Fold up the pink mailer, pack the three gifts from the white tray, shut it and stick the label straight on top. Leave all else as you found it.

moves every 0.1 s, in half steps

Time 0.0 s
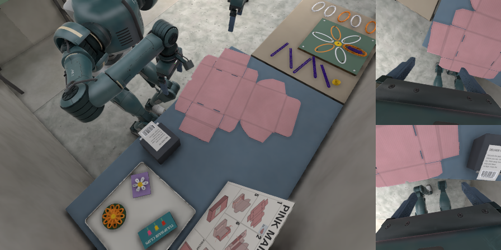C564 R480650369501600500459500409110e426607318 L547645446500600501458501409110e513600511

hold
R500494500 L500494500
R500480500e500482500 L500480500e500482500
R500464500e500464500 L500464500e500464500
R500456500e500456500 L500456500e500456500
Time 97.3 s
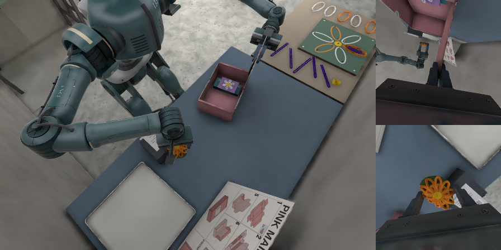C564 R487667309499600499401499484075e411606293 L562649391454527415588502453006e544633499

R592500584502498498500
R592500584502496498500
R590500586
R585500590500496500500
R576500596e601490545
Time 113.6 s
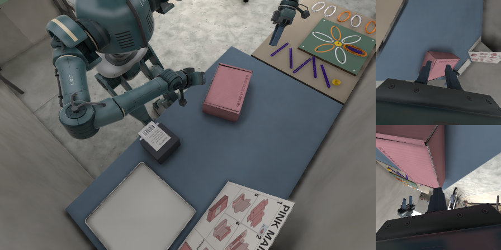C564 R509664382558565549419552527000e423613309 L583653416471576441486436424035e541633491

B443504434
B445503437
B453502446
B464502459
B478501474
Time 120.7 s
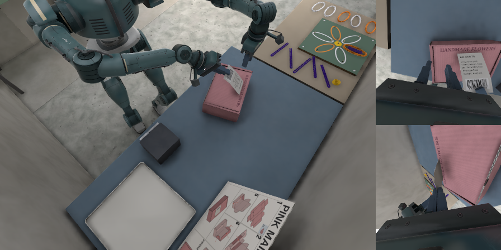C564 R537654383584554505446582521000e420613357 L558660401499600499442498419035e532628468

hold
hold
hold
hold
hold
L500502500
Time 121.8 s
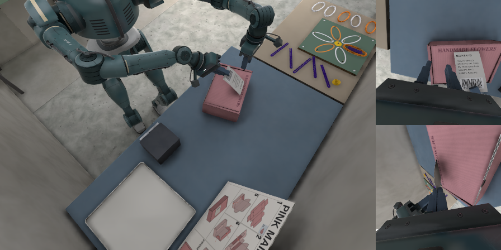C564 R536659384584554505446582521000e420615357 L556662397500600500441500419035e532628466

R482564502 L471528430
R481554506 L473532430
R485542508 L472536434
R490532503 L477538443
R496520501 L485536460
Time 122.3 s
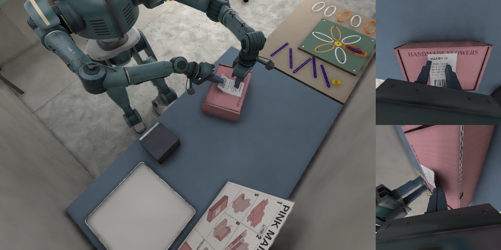C564 R532671385584554505446582521000e417625355 L549671380500600501441500419035e527631451

R498510500500502500500 L491530477
R500502500 L495526489e497502496
L499522496e498504502
L502512500e499504504
hold
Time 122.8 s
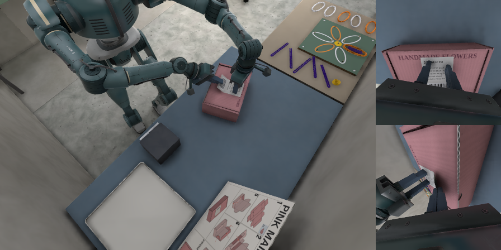C564 R532671385584554504447582521000e417626355 L548675378500600500441500419035e526632448

hold
hold
R504496499500500500515
R504490499 L500512502
R487490506
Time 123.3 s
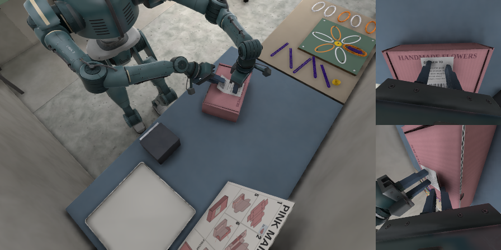C564 R532670384584554503446582521015e418625355 L548675378501600500441500419035e526632448

R460490513
R432490509
R418496496e438504452 L502510500
R413494487e430498451 L500496502
R412488479502500500525e423492452 L493482505
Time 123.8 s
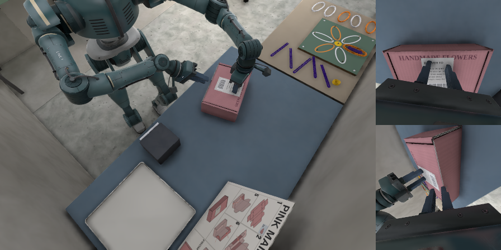C564 R512668384584554504447582521015e405626345 L548675378500600501441501419035e526632448

R414480475e421486456 L468478514
R417476473e422480462 L447490521
R427480472 L458516517
R441484476 L483532508
R456488482 L496526501
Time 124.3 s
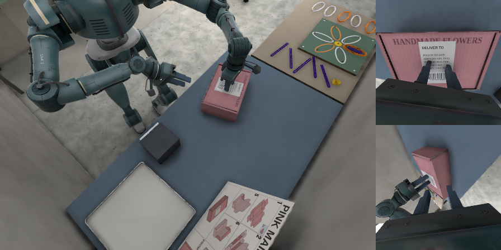C564 R493662378584554504447582521040e385622336 L540676381500600500441500419035e527635454

R471492490 L500508500
R487498494 L498492502
L492476503
L468472512
L447488521e509496527
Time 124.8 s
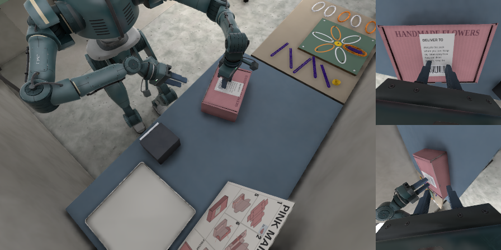C564 R490661377584554504447582521040e381621335 L535672383500600500441500419035e528635455

L458518517e507498525
L483538508e502506514
L496532501e499508506
L500508500
L500488500
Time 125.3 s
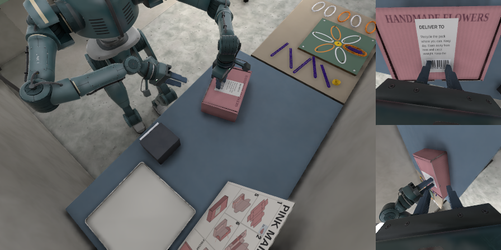C564 R490661377584554504447582521040e381621335 L531676385500600500441500419035e529635459

L501466504500500502500
L513440522492500503500
L528432546485500506500
L542446566483500508500
L551464573483500508500
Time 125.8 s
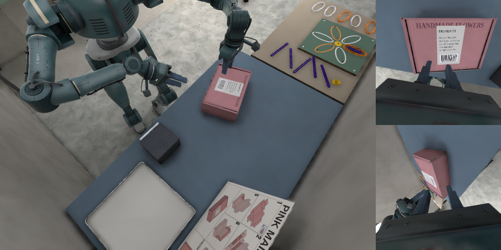C564 R490661377584554504447582521040e381621335 L538662396496599490441489420035e532631470

L557476576483500506500
L559482576483500506500
L552486567483500506500
L543490556483500508500
L533492541483500508500
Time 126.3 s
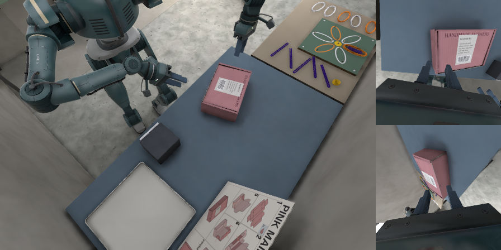C564 R490661377584554504447582521040e381621335 L551658414489596474442472423035e531628493

L523494527485500506500
L510498513492500503500
hold
hold
hold
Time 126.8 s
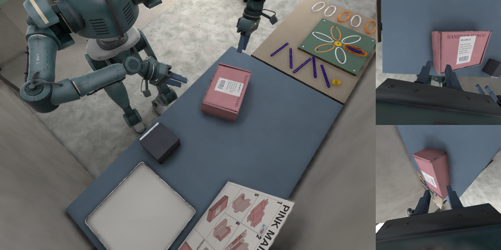C564 R490662377584554504447582521040e381621335 L553657416487594468443467425035e530627499

hold
hold
hold
hold
hold
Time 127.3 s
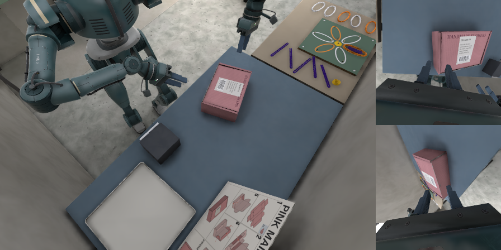C564 R490661377584554504447582521040e381621335 L553658416488594468443467425035e530627499

done
